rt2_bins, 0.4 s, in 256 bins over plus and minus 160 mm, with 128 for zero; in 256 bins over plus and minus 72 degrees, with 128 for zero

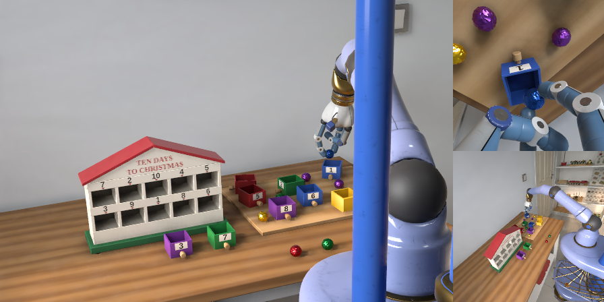R 705 -182 85, 22 7 -97, 92 30 24, 30, tips 0 28 103, 19 10 149, -18 10 149. Base. Camera -856 625 683, 90 -29 -32, -32 -95 -5

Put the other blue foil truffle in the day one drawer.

0 127 121 121 128 128 127 205 128 128 128 128 128 128 128 128 128 128 128 128
